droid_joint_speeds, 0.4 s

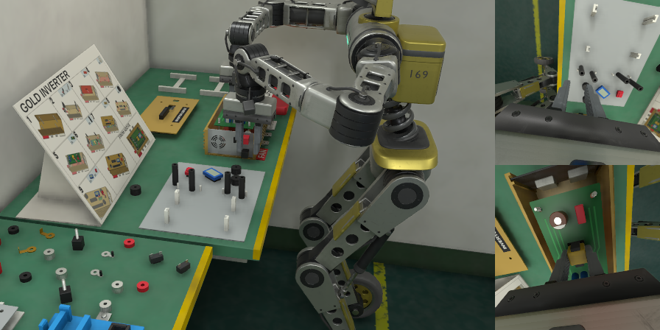R joints 88 19 -89 101 88 -91 -5, 395 -16 96, 0 0 -100, -100 5 0, 29. L joints 80 81 -72 127 93 -97 -53, 330 324 137, 0 0 -100, 99 -15 0, 29. Torso joints 363. Base. Camera 209 1457 710, 9 -87 -48, -99 -12 3

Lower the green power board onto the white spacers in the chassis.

[-0.13, 0.01, -0.08, -0.01, -0.14, 0.11, -0.01, 1.00, 0.00, 0.00, 0.00, 0.00, 0.00, 0.00, 0.00, 0.74, 0.000, 0.000, 0.000, 0.000]
